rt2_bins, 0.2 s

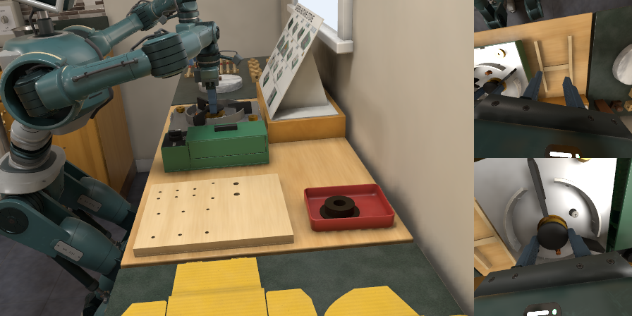R 446 -6 100, -1 0 -100, -8 -100 0, 57. L 404 217 193, -1 0 -100, 43 90 0, 41. Base. Camera 407 -1280 506, 7 91 -41, 99 -11 -8

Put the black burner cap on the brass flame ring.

0 128 128 122 128 128 128 147 128 128 128 128 128 128 159 128 128 128
